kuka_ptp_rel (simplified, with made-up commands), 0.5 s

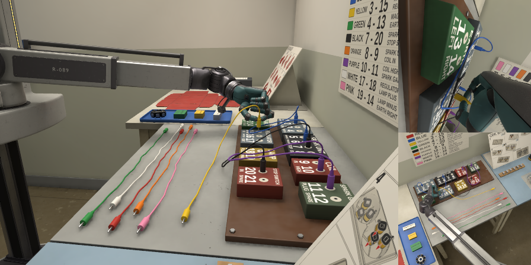R joints -21 83 210 -71 -60 8, 831 100 81, 19 -91 -38, 97 22 -5, 0, tips 19 37 104, 19 58 104, 7 33 72, -8 29 65, -17 31 57. Torso joints 609. Base. Camera 829 -762 314, -19 93 -30, 98 20 -2

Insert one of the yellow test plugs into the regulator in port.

PTP_REL {A1 0.00, A2 -0.28, A3 0.5, A4 -0.16, A5 0.09, A6 0.31}
